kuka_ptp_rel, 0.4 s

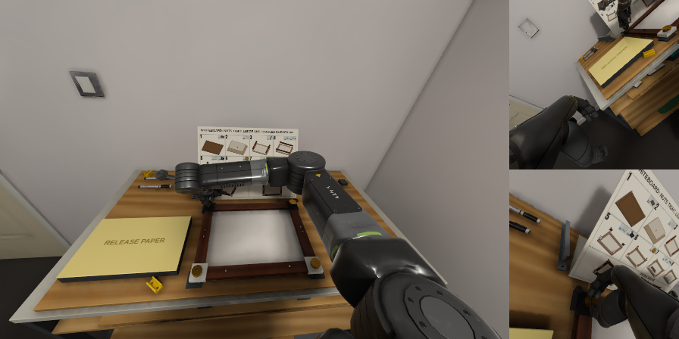R joints 91 36 -92 96 50 -98 110, 565 -220 62, 2 0 -100, 63 -77 2, 9, tips 7 37 122, 23 58 124, 6 63 125, -10 43 56, -22 42 51. L joints 90 88 -79 116 99 -58 -11, 421 350 135, 0 0 -100, -79 61 0, 51, tips 15 -13 124, 24 -80 126, 6 -80 126, -10 -40 66, -21 -39 60. Torso joints 229. Base. Head -38 30. Camera 114 -54 534, 63 -53 -57, -61 -79 6

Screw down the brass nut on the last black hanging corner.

R: PTP_REL {A1 0.41, A2 -0.05, A3 0.40, A4 0.03, A5 0.50, A6 -0.56, A7 -0.27}
R: GRIP(12.8)
R: SET_thumb({thumb_x -0.5, thumb_y -8.2, thumb_z 1.7})
R: SET_index({index_x 0.6, index_y 6.0, index_z 1.0})
R: SET_middle({middle_x 0.2, middle_y 7.6, middle_z 1.9})
R: SET_ring({ring_x 0.1, ring_y -0.9, ring_z 2.0})
R: SET_little({little_x -0.1, little_y -0.6, little_z 1.9})
L: PTP_REL {A1 -0.02, A2 0.05, A3 0.00, A4 -0.01, A5 0.05, A6 0.03, A7 -0.07}
